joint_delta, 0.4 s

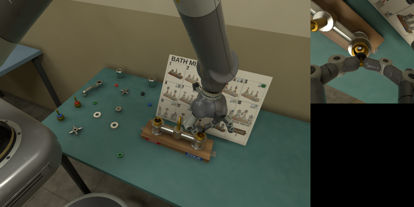R joints 39 45 4 104 -16 33 8, 515 -328 132, 5 -6 -100, 70 -71 7, 3, tips 0 -16 157, 30 94 176, 0 11 160, -30 98 175. Torso joints 907. Camera 72 -367 661, 62 34 -70, 49 -87 1

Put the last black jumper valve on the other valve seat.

R499514498497503487505497t500503498i500500500m500495497r500500500
